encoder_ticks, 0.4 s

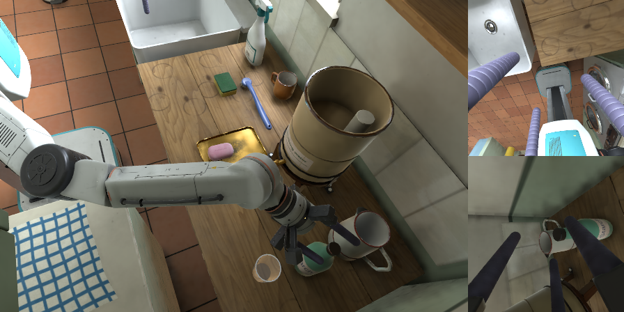R joints 91 65 110 43 36 59 41, 743 -891 260, 61 -59 -53, -79 -44 -42, 86. L joints 152 5 42 87 4 -90 70, 556 -9 294, 0 0 -100, 0 -100 0, 116. Torso joints 652. Camera 446 -912 849, 26 42 -87, 92 -38 9
3086,2784,3295,2535,2463,2714,2509,86,3781,2100,2528,3038,2098,1025,2843,116,652

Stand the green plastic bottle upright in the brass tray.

3049,2720,3311,2396,2530,2607,2475,62,3783,2101,2528,3040,2097,1026,2843,116,652
